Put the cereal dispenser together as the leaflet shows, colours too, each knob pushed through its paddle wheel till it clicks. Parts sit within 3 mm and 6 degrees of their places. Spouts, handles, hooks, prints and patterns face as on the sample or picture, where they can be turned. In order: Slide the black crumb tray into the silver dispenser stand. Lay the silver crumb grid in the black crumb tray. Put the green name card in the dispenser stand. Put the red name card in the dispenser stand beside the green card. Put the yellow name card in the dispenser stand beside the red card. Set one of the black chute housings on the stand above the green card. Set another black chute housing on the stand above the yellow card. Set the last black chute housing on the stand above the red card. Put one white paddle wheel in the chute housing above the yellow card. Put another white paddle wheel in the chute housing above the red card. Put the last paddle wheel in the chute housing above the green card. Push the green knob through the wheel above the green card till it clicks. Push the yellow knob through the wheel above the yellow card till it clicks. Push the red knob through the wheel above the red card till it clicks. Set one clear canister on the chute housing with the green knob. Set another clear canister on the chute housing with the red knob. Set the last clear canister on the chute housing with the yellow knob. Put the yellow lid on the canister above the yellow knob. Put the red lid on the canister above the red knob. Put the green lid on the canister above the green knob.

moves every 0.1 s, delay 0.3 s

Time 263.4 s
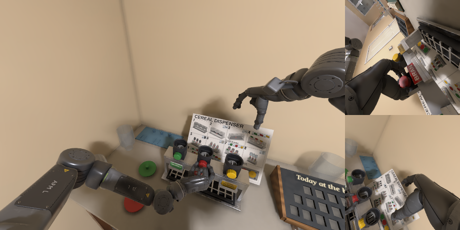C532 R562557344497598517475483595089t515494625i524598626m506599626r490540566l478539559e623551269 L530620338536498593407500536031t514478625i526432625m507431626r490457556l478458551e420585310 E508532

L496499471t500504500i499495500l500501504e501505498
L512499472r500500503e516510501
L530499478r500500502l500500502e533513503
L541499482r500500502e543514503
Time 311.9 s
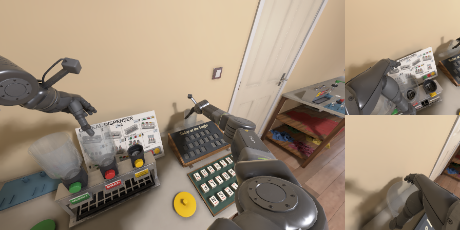C533 R530628454452582531554500584096t515480619i521613620m504614621r488615617l472611598e561575342 L432559334532594514545498411096t515522618i521385620m504384619r487383615l472387595e391549243 E459532

Rt500502501i500494503m500495502r500495503
Rt500500499i500497501m500495501r499494501
Rm500495500r499494501l500496502
Rm500495500r500495500l500495502
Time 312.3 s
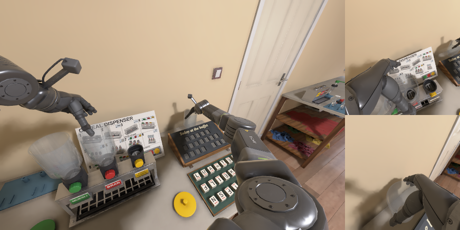C533 R531627454452582531554500584096t515482621i522610623m504607625r488608621l472601604e561575342 L432559334532594514545498411096t515522618i521385620m504384619r487383615l472387595e391549243 E459532

Rm500495500r500495500l500495502
Rm500495500r500495500l500495502
Rm500495500r500495500l499494501
Rt500502500i500499500m500499500r500499500l499505498
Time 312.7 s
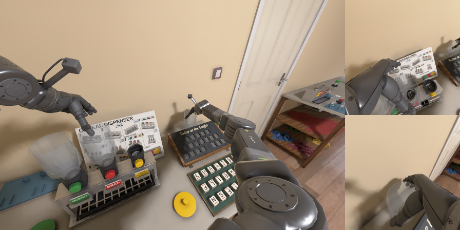C533 R531628454452582531554500584096t515483620i521608623m504600625r487601622l473593608e561575342 L432559334532594514545498411096t515522618i521385620m504384619r487383615l472387595e391549243 E459532

Rt500509503i499495502m500499501l499510496
Rt500516504i499492502m500497500
Rt500516504i500492502m500495500
Ri500492502m500493500r500499500
